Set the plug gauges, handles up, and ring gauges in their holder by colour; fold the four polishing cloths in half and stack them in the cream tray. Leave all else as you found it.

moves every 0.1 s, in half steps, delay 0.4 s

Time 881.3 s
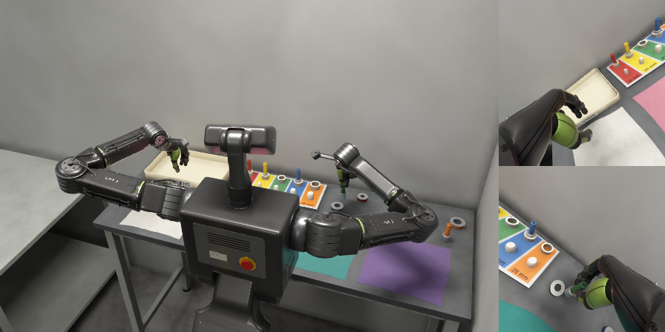C535 R567765589500600500531500595005t514536624i524557626m506556625r490543556l478542551e608741511 L422756613500600500465500406029t515475625i524432625m506431626r490460566l479461560e359710537

R417496535500490500500e445504562
R417498535502490500500e442506557
R417496535502490502500
R419496535502490502500
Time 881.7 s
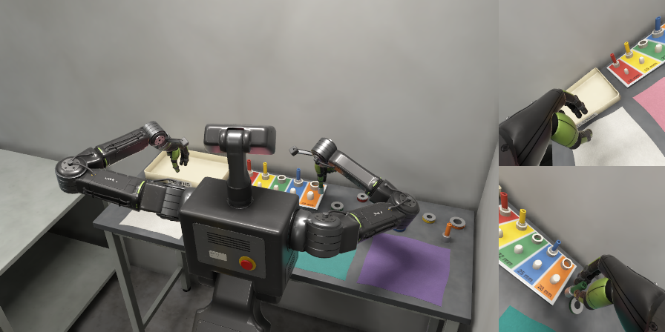C535 R549765597500600500524500597005t514536624i524557626m506556625r490543556l478542551e598742526 L422756613500600500465500406029t515475625i524432625m506431626r490460566l479461560e359710537

R423496538502492500500t503517494i498488495
R432496541502492500500
R453498553500494500500
R481500566500496500500e453492527
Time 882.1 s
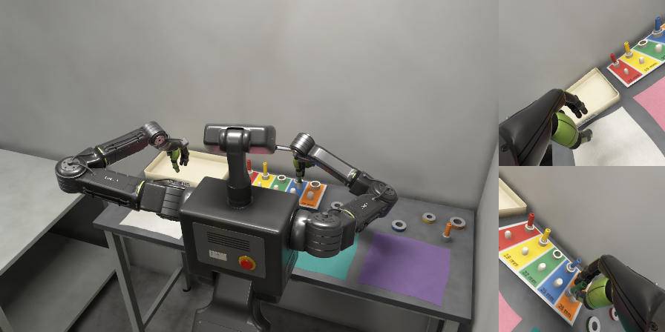C535 R530765606500600500516500599005t514536624i524557626m506556625r490543556l478542551e586742539 L422756613500600500465500406029t515475625i524432625m506431626r490460566l479461560e359709537

R504500574502498500500e460492522
R514500575
R514508559
R511522534
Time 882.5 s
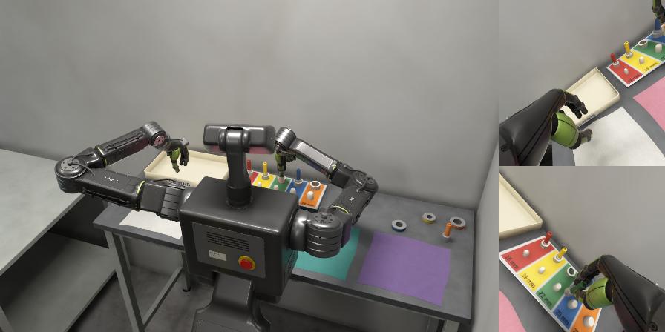C535 R516765616500600500511500599005t514536624i525556626m506556625r490543556l478542551e573739548 L422756613500600500465500406029t515475625i524432625m506431626r490460566l479461560e359709537

R506528513
R504528503
R502518498
R503506496
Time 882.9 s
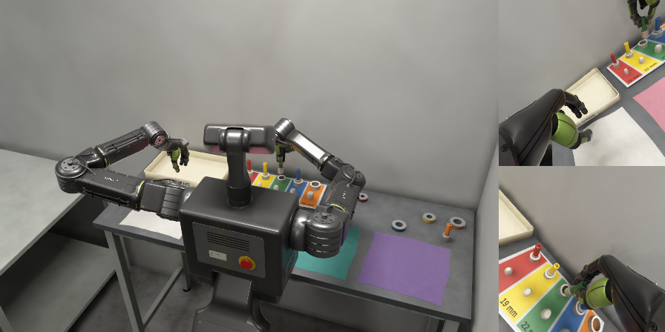C535 R516766632500600499510501600005t514536624i525556626m506556625r490543556l478542551e565737552 L422756613500600500465500406029t515475625i524432625m506431626r490460566l479461560e359710537

hold
hold
R502500498
R504502499
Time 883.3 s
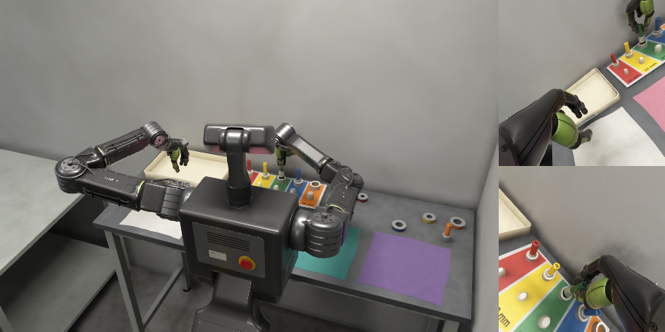C535 R517772634500600500510500600005t514536624i525556626m506556625r490543556l478542551e565740552 L422756613500600500465500406029t515475625i524432625m506431626r490460566l479461560e359709537

R505504497
R503506496
R500506498
R500506498t504517494i496488495
